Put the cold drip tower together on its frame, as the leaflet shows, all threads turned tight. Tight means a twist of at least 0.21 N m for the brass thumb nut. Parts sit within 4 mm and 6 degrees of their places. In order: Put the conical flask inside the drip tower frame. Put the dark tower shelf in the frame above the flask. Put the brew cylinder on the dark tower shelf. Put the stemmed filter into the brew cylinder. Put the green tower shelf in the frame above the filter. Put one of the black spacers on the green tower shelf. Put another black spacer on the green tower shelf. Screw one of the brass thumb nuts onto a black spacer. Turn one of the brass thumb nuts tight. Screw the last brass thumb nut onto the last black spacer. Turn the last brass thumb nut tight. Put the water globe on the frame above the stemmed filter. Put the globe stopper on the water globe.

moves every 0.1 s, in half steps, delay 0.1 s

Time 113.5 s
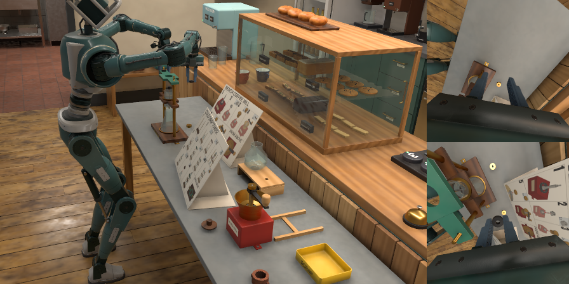C524 R478661799500600500599500511023e465613725 L440675864500600500581501559042e376615905

R464448491500538500500
R463450489500538500500
R461454488500538500500e489466487
R459458489500538500500
R458464487500538500500
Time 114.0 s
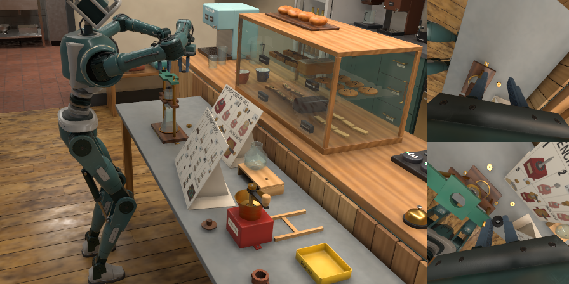C524 R468649796501600500597499477023e462604722 L440675864500600500581501559042e376615905

R460470486499538503500
R463480489499540503500
R467492492500538500500
R477512493500528500500 L501500502
R488524495500516500500
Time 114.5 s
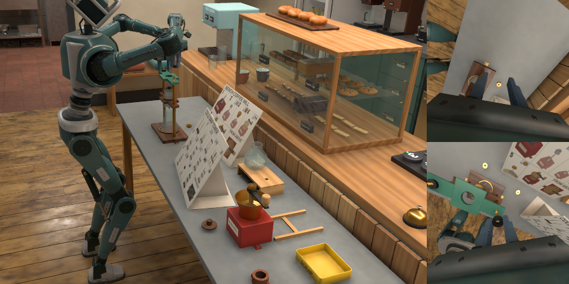C524 R459645793500600499585500447023e461601719 L440675864500600500581501559042e376615905

R496522497
hold
hold
hold
R501504502
R501510502e499498498
